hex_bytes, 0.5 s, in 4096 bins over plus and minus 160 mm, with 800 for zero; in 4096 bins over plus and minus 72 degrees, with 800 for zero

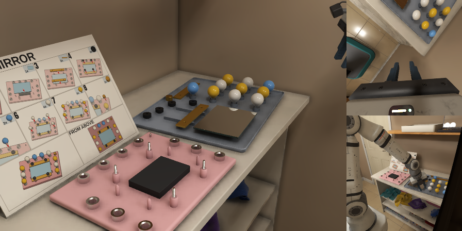R 464 273 973, -11 93 35, -19 -37 91, 28. Base. Camera 475, 0 41 91, 100 0 0

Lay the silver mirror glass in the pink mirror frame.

B597309E86FD8E261EBDE800800800
